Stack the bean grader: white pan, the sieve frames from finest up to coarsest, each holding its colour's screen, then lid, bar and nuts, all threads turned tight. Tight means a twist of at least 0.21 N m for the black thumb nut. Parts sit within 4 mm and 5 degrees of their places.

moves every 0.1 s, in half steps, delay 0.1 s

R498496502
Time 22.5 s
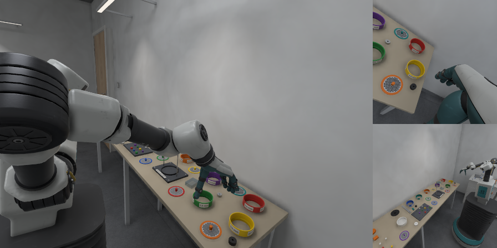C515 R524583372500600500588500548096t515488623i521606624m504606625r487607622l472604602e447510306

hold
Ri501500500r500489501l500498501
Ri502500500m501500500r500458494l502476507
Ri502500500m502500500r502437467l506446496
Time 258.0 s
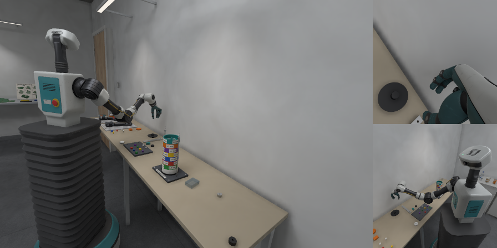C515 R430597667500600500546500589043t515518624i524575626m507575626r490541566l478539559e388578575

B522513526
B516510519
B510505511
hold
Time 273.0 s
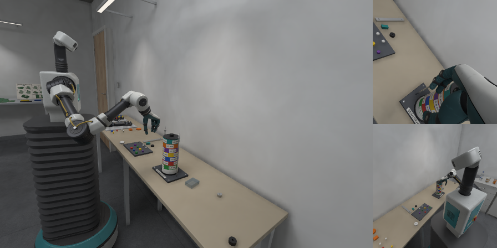C515 R450581507500600500550500586042t515519625i524575626m506575626r490540566l478539559e376572458

hold
hold
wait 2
R500496500
hold
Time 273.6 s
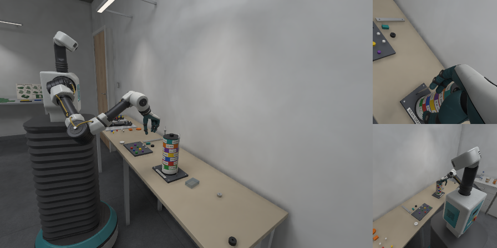C515 R450582507500600500550500586042t515519625i524575626m506575626r490540566l478539559e376572459

hold
hold
B500501502
B500502510
B501505522
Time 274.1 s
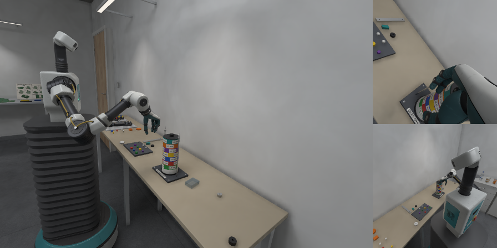C515 R450582508500600500550500587042t515519625i524575626m506575626r490540566l478539559e376572459

R497498504 B501508534
B501510544
B502512553
B502514561
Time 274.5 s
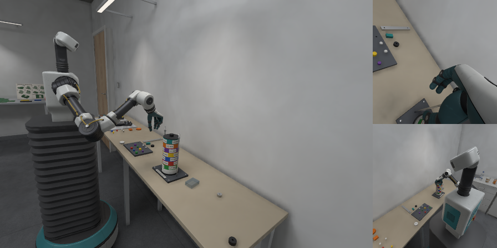C515 R453582532500600500538500592042t515519625i524575626m506575626r490540566l478539559e386572474

B502516567
B501517572
B501518577
B502518578
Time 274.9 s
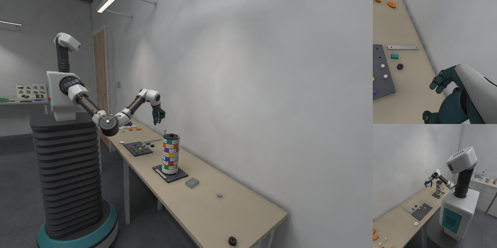C515 R451582565500600500520500598042t515519625i524575626m506575626r490540566l478539559e395572492

B502518578
B502517575
B501517573
B501515568
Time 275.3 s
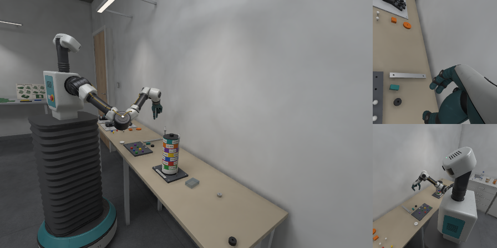C515 R440582606500600500497500600042t515519625i524575626m506575626r490540566l478539559e402572522

B501514559
B502512550
B501510542
B501507532
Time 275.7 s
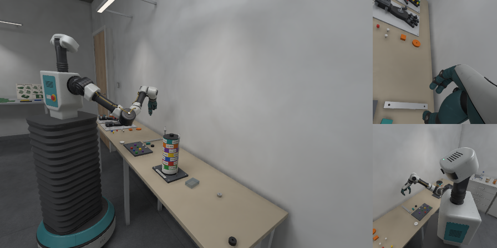C515 R426582634500600500480501598042t515519625i524575626m506575626r490540566l478539559e403572546

R498496498502500500500 B501504520
B500502509
hold
hold
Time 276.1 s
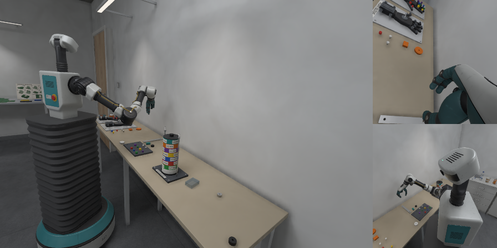C515 R421582641500600500475500597042t515519625i524575626m506575626r490540566l478539559e403571554

hold
hold
R502518502500496500500
R508544503500490500500
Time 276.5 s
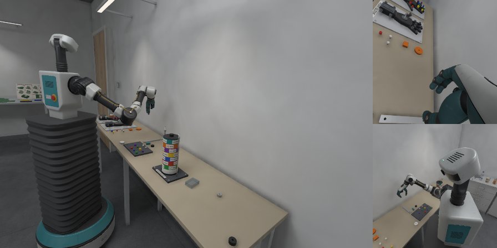C515 R421582641500600500475500597042t515519625i524575626m506575626r490540566l478539559e403571554

R514572504500484500500
R520588505500480500500
R522600503500480500500
R521600505500480498500
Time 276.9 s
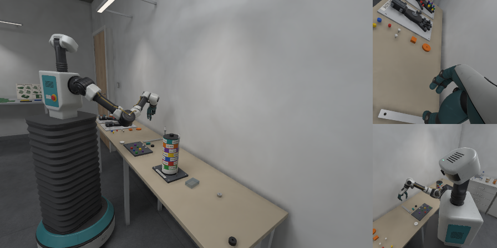C515 R425598642499600500463500593042t515519625i524575626m506575626r490540566l478539559e399576556

R521602505500478498500
R520602505500478498500
R520598505500480498500
R518592505500482498500
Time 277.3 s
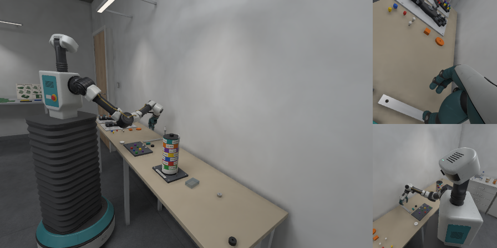C515 R430620643500600500450500586042t515519625i524575626m506575626r490540566l478539559e394582563

R512578502500486498500
R504554499
R500526498500498498500
hold
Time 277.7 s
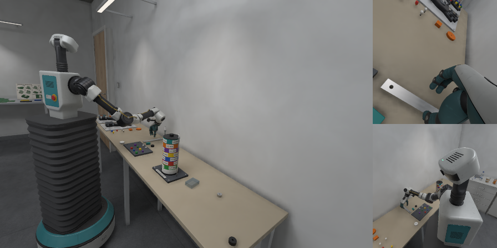C515 R432635644500600500443500582042t515519625i524575626m506575626r490540566l478539559e391583571

hold
hold
hold
R496508499t500501500i500499500m500499500
R494522497
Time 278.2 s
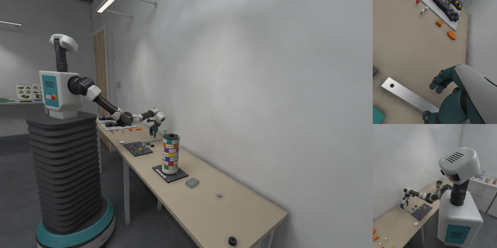C515 R432636644500600500443500582042t515519625i524575626m506575626r490540566l478539559e391583571

R494536497
R496540499
R498534500
R498522500
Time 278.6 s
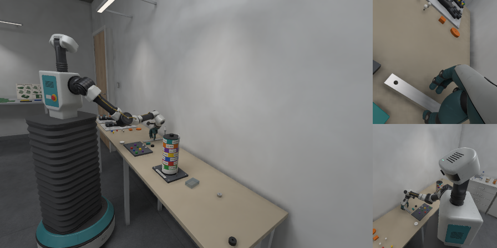C515 R432643643500600500443500582040t515519625i524574626m506575625r490540566l478539559e389583573

R496510497
hold
hold
Rt500506500i500494500m500495500
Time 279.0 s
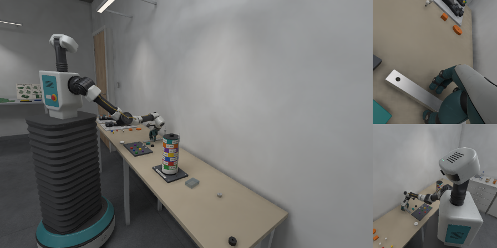C515 R432646643500600500443500582040t515519625i524574626m506574625r490540566l478539559e389583575

hold
Ri500494500m500495500
Rt500506500i500494500m500495500
Rt500506500i500494500m500495500
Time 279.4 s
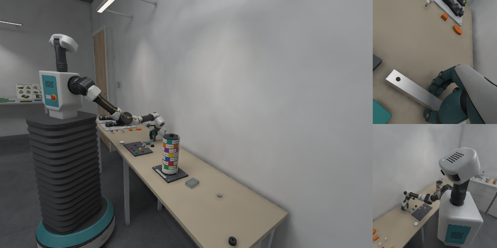C515 R432646643500600500443500582032t515523625i524569626m506570625r490540566l478539559e389583575

Rt500506500i499493500m500495500
Rt500507500i499493500m500495500
Rt500507500i500498500m500495500
Rt500502499i500499499m500497500
